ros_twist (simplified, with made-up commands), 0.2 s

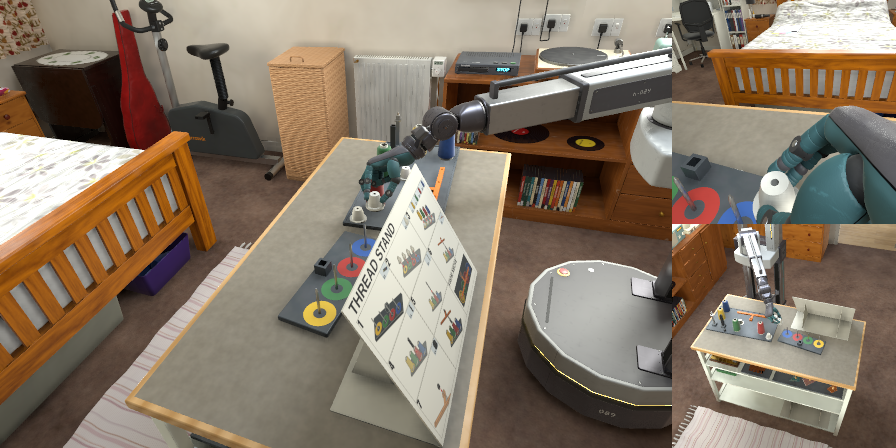R 712 543 127, 0 66 -75, 100 0 0, 24, tips 16 27 122, 24 65 123, 7 67 123, -8 29 64, -17 31 56. Base. Camera 377 1369 703, 39 -71 -59, -90 -43 -8

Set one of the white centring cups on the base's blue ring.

twist: {linear: {x: 0.034, y: 0.034, z: 0.003}, angular: {x: 0.00, y: -0.02, z: 0.20}}
gripper: {position: 0.009}
thumb: {thumb_x: 0.000, thumb_y: 0.000, thumb_z: 0.000}
index: {index_x: 0.000, index_y: 0.000, index_z: 0.000}
middle: {middle_x: 0.000, middle_y: 0.000, middle_z: 0.000}
ring: {ring_x: 0.000, ring_y: 0.000, ring_z: 0.000}
little: {little_x: 0.000, little_y: 0.000, little_z: 0.000}
cmd_vel: {linear: {x: 0.000, y: 0.000}, angular: {z: 0.00}}
